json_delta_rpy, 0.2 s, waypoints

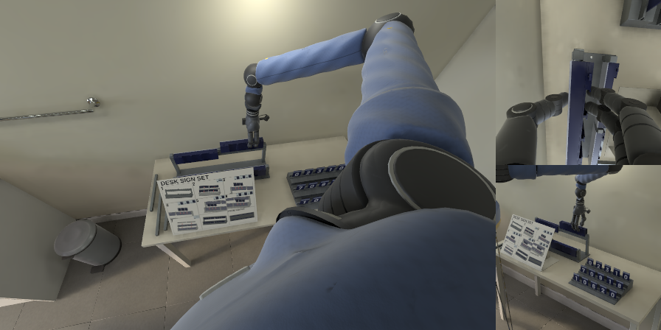R 664 -558 211, 1 2 -100, -86 51 0, 27, tips 0 -25 176, 15 24 178, -15 23 178. Base. Head -41 52. Camera 113 -59 955, 46 -40 -79, -65 -76 0

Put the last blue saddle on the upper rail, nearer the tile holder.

{"arm": {"position": {"x": -0.1, "y": -0.5, "z": -1.9}, "rotation": {"roll": 0.2, "pitch": 0.0, "yaw": 0.0}, "grip": 0.08, "thumb": {"thumb_x": 0.0, "thumb_y": 34.1, "thumb_z": -16.5}, "index": {"index_x": 0.0, "index_y": -26.9, "index_z": -10.9}, "middle": {"middle_x": 0.0, "middle_y": -26.8, "middle_z": -11.9}}, "head": {"pan": 0.2, "tilt": 0.0}}
